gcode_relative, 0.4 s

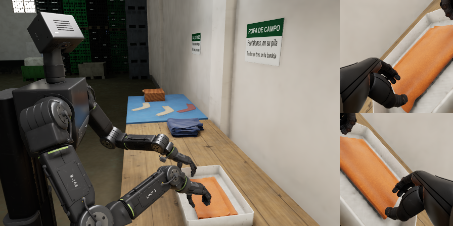R 545 -108 873, 17 3 -98, 96 21 18, 32, tips 12 17 104, 18 62 105, 3 62 105, -10 62 102, -23 64 92. L 549 104 871, 17 -3 -99, -97 19 -17, 32, tips 12 -17 105, 18 -61 106, 4 -62 105, -10 -62 102, -23 -64 92. Base. Camera 319 -884 1470, 14 95 -28, 99 -15 -1

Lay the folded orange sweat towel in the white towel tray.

T1 G91 G1 X-7.5 Y-8.0 Z40.9 A0.0 B0.0 C0.0 S32.5
T2 G91 G1 X-8.0 Y8.7 Z41.2
